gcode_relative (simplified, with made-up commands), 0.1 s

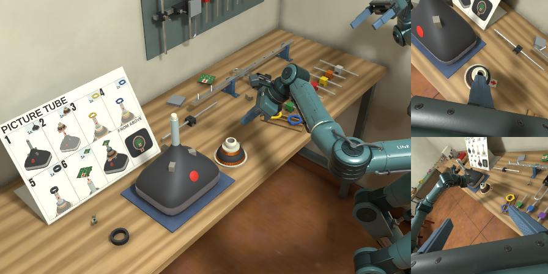R 307 -236 1111, 63 60 -50, 45 -80 -39, 110. L 622 86 921, 62 4 -78, 6 -100 0, 0. Base. Camera 470 1193 1759, 19 -75 -63, -97 -23 -1

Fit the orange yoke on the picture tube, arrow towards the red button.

T2 G91 G1 X3.0 Y-3.2 Z-5.1 A0.0 B0.0 C3.7 S40.0
